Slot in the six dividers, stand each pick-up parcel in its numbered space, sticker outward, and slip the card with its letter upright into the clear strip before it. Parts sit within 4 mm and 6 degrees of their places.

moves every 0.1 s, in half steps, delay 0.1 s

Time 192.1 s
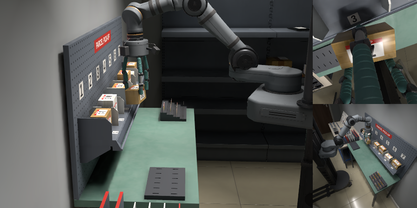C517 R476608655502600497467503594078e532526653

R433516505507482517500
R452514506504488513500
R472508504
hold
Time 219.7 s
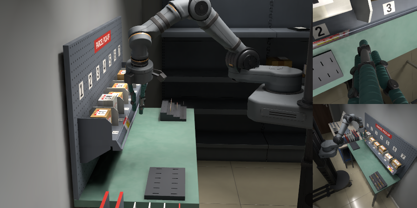C517 R484622642500596528459475588022e534526636

R538526618489502484500
R538528618490502486500
R539530620488502489500
R538530618488502489500
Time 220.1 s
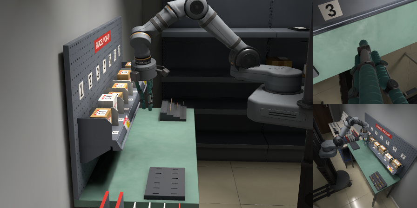C517 R492628668511598519458487590022e534527655

R540530618489502491500
R540530618490502495500
R542530619491500496500
R542528617491500496500
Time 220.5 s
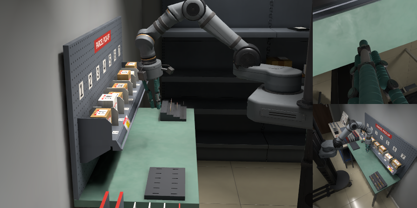C517 R501635693516598511459497591022e536530674

R542530617491500498500
R541530615492500500500
R544528616492500502500
R548528615493500504500
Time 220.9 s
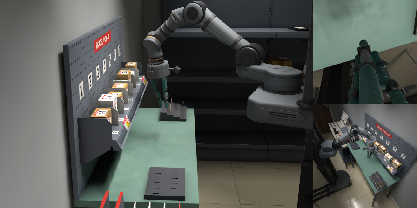C517 R510641719517598503459504591022e541537693

R547530613495500505500
R548530615496500507500
R548530615498500509500
R547530613499498511500
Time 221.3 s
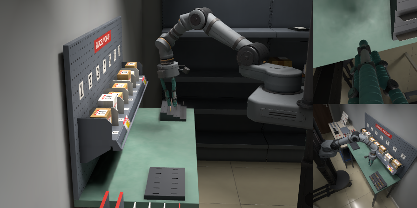C517 R521648744512599499459506591022e549545711

R549530613501498512500
R550530608502498514500
R543528594502498514500
R532524574503498512500
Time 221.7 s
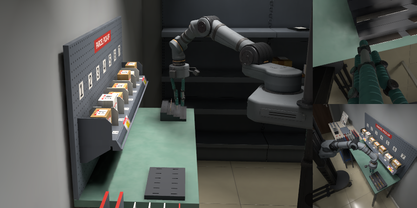C517 R532655767503600498457503590022e560555725

R517518543
R504514515
R496508501501500502500
R498502501
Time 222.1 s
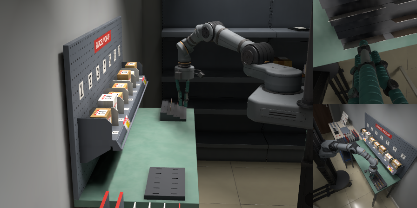C517 R534658773500600499456501590022e563559729

hold
hold
R500514500
R500528500501500502500
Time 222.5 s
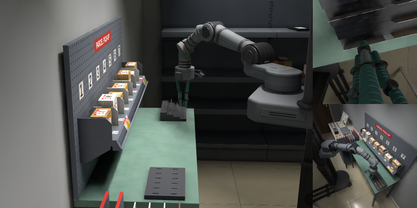C517 R534659773500600499456501590022e563560729

R500534500
R500532500
R498522501
hold
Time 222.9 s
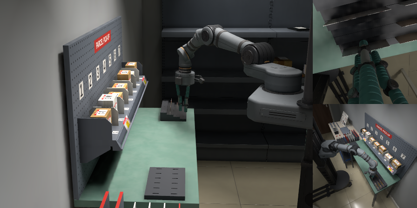C517 R534666773499600499456500590022e562564730

R498502501
hold
R500500500500500500478
hold
hold
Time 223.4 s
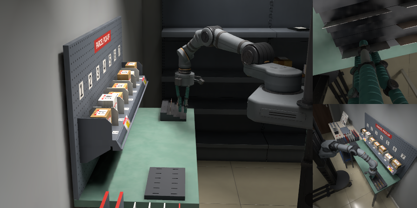C517 R534666773499600499456500590020e562564730

hold
hold
hold
hold
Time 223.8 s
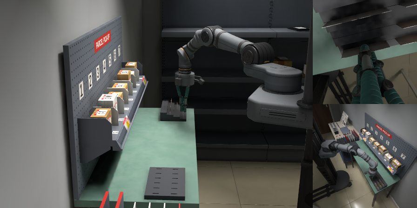C517 R534666773499600499456500590005e562564730

hold
hold
hold
R499482498
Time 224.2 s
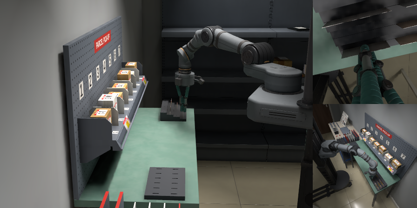C517 R534666773499600499456500590004e562564730

R496462493
R477448463497502497500
R460446426493502490500
R445448401492502486500
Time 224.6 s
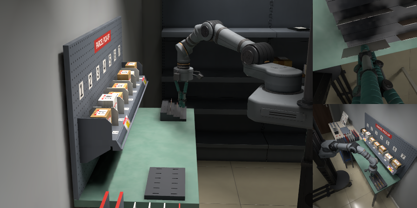C517 R529656765501600497457503590004e559555725

R439452390492502486500
R438454387492500488500
R440456384495500489500
R442458385495500491500
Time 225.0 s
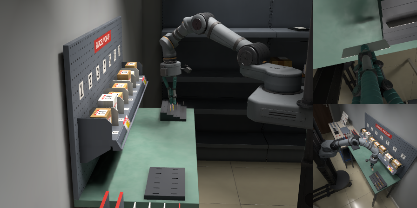C517 R516645741510599494458510590004e547546710

R440456384496502493500
R442456385
R445456387499500496500e472472431
R447456386e474476431
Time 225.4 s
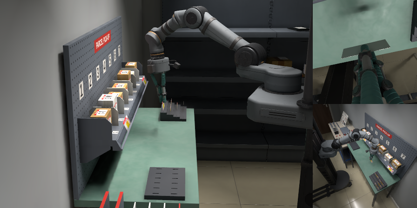C517 R503636716514599493459512590004e539539695

R447456386500500500500e475474428
R448456384502498501500e481474426
R450456385503498503500e483474426
R450456385502500506500e487474425
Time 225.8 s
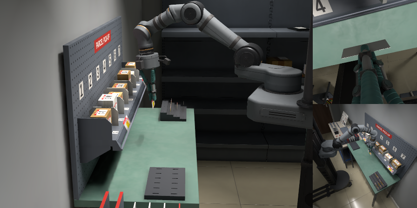C517 R492626691513599495458510590004e535533678

R450456385502498508500e490478428
R452456385505498509500
R455458388503498512500
R460464403503498512500
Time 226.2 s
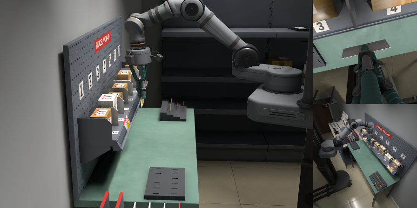C517 R482616666506600498457504590004e533528662

R465470423503500512500
R475484455
R482496482501500504500
hold
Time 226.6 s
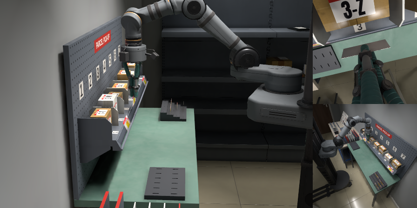C517 R476612655501600501457500590004e532527654

hold
R500500500
hold
R498502501
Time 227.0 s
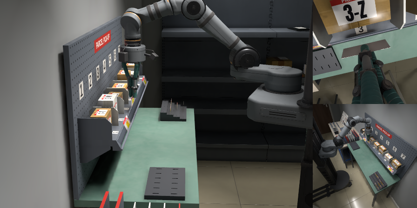C517 R475612655500600500456500590004e532527654

R488510503
R479516506501500502500
R480520504
R492518500
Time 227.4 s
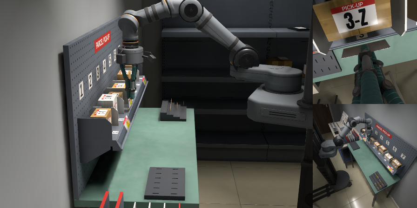C517 R472615655500600501457499590004e530530654

R500516500
R502512499
R500508500
hold
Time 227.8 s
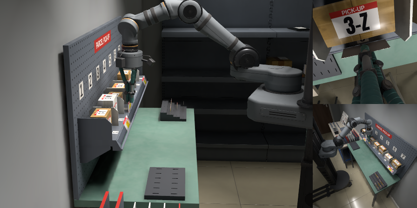C517 R472618655499600501456499590004e529531654

hold
hold
R508508500
R515516500
R516524499
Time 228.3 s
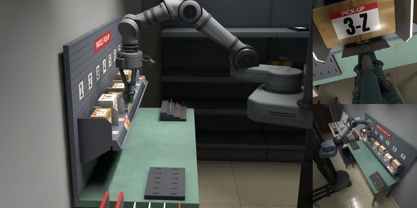C517 R472618655498600501456498590004e531529655

R518532499
R518538499
R518542499
hold
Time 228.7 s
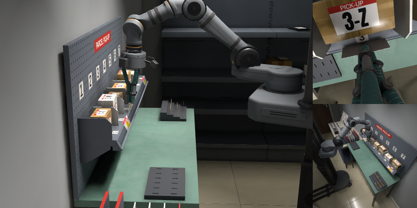C517 R474619655494600501456497590004e533528655

R512542499
hold
hold
R508520498499500488513
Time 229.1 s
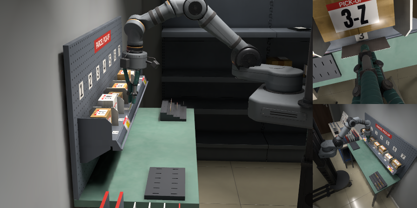C517 R474619655494600501457497590004e533528655

R503502497499500488526
R493498498499500496500
R493496498499500502500
R500498500
